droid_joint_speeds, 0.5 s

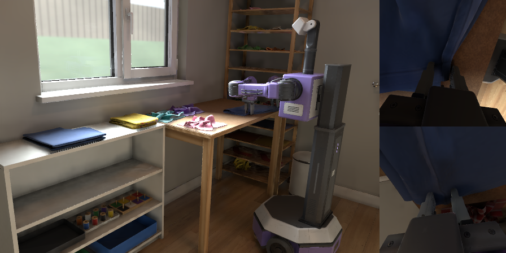R joints 89 84 86 107 -73 -113 -31, 449 -497 803, 1 -34 -94, 100 3 0, 32. L joints 85 8 92 87 -63 -99 19, 456 -93 804, 1 -14 -99, -100 0 -1, 33. Torso joints 614. Base. Camera -583 1818 1243, 62 -75 -25, -76 -64 3

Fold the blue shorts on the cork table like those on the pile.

[0.00, 0.00, 0.00, 0.00, 0.00, 0.00, 0.00, 0.73, 0.00, 0.00, 0.00, 0.00, 0.00, 0.00, 0.00, 0.74, 0.000, 0.000, 0.000, 0.000]
